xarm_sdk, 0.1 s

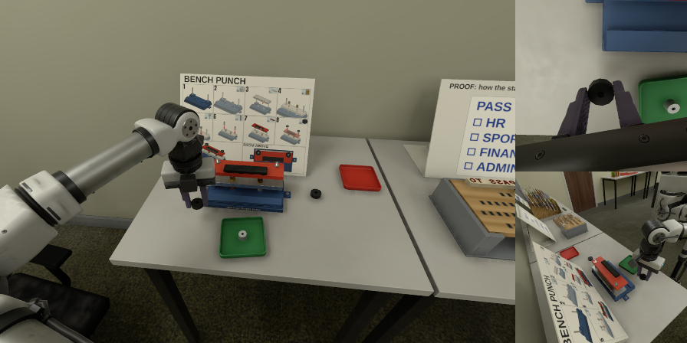R 656 193 67, 1 0 -100, 22 -97 0, 31. Base. Head 5 40. Camera 255 7 515, 76 6 -64, 8 -100 0
arm.set_servo_cartesian([656.2, 193.1, 66.8, -179.9, -0.6, 12.9])
arm.set_gripper_position(236)
base.move(0.0, 0.0, 0.0)
head.move(4.6, 40.0)

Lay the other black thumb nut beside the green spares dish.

arm.set_servo_cartesian([648.1, 194.5, 31.8, -179.9, -0.6, -1.6])
arm.set_gripper_position(168)
base.move(0.0, 0.2, 0.0)
head.move(4.5, 40.0)
